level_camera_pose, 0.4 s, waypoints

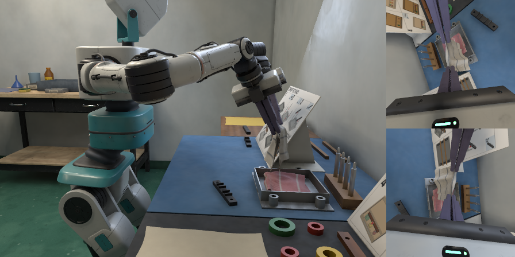R 243 197 849, 48 86 20, 86 -40 -33, 3. L 278 196 946, 25 87 -42, -86 40 33, 2. Base. Camera 1180, 0 23 97, 100 0 0
R561549462548586520586460467003 L569549487525587458414540533002 B500500500

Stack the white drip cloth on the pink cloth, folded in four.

R578552442554580528584446491004 L581552468547580462416553509003
